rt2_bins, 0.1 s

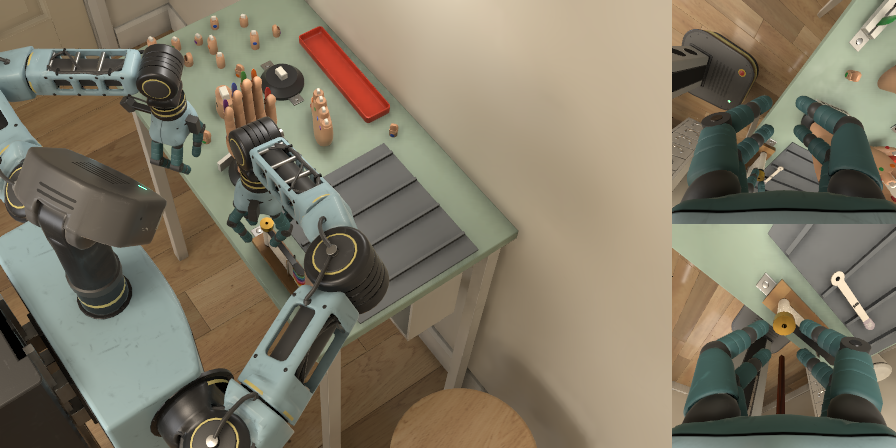R 359 140 867, -7 -6 -100, 67 -74 0, 31, tips 18 -23 131, 19 24 131, -19 23 131, -19 -23 131. L 319 335 900, 0 0 -100, 84 54 0, 23, tips 19 20 131, 19 -20 131, -19 -20 131, -19 19 131. Base. Camera -35 -615 2227, 31 43 -85, 80 -59 -1

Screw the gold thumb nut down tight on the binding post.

0 131 127 128 128 128 173 185 128 128 128 128 128 128 128 128 128 128 128 128 128 128 128 128 128 128 202 128 128 128 128 128 128 128 128 128 128 128 128 128 128 128
